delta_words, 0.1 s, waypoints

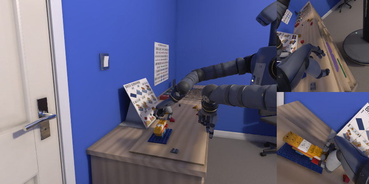R 130 358 1029, -1 100 0, -94 -1 35, 2, tips 17 34 103, 19 59 105, 6 43 73, -10 40 65, -21 39 58. L 316 337 810, 0 100 0, -28 0 -96, 46, tips 15 -16 124, 23 -77 126, 6 -77 125, -10 -41 66, -22 -39 59. Base. Camera 440, 0 18 98, 100 1 0

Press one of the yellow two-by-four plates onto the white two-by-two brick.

R right 1 down 18 tipaway 0 close 1t501501502i500497500m500500499r500500499l500500499 L left 3 down 1 tipaway 0 open 1t500500500i501500500m500500500r500500500l500500500 B501500501
